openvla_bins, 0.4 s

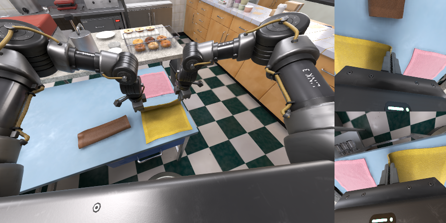R 76 -80 676, -6 42 91, 31 87 -38, 3. L -155 -18 631, -6 42 91, -32 -87 38, 2. Base. Head -6 54. Camera 1420, 0 -58 -81

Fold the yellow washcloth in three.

135 148 119 150 122 132 0 135 148 119 150 122 133 0 128 128 128 128 128
